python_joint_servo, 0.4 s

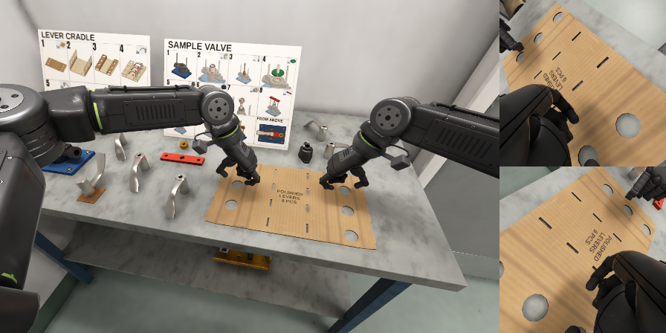R joints 95 37 -98 87 108 -71 -45, 534 -135 929, 0 -30 -95, -1 95 -30, 28, tips 13 11 90, 13 67 92, 5 37 63, -8 34 56, -18 33 51. L joints 101 39 -105 95 110 -65 -39, 508 128 930, 0 31 -95, -1 95 31, 28, tips 13 -12 90, 13 -68 91, 5 -37 62, -8 -34 56, -18 -33 50. Torso joints 673. Base. Camera 136 16 1348, 71 14 -69, 20 -98 0
right.servo_j([1.660, 0.652, -1.719, 1.512, 1.884, -1.232, -0.781])
right.gripper.move(0.028)
right.move_thumb(0.013, 0.011, 0.090)
right.move_index(0.013, 0.067, 0.092)
right.move_middle(0.005, 0.037, 0.063)
right.move_ring(-0.008, 0.034, 0.056)
right.move_little(-0.018, 0.033, 0.051)
left.servo_j([1.757, 0.682, -1.841, 1.652, 1.914, -1.139, -0.686])
left.gripper.move(0.028)
left.move_thumb(0.013, -0.012, 0.090)
left.move_index(0.013, -0.068, 0.091)
left.move_middle(0.005, -0.037, 0.062)
left.move_ring(-0.008, -0.034, 0.056)
left.move_little(-0.018, -0.033, 0.050)
torso.move(0.673)
base.move(0.000, 0.000, 0.000)

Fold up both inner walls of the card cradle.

right.servo_j([1.530, 0.801, -1.612, 1.506, 2.033, -1.142, -1.002])
right.move_thumb(0.013, 0.012, 0.090)
left.servo_j([1.624, 0.851, -1.740, 1.654, 2.050, -1.042, -0.920])
left.move_middle(0.005, -0.037, 0.063)
left.move_ring(-0.008, -0.034, 0.055)
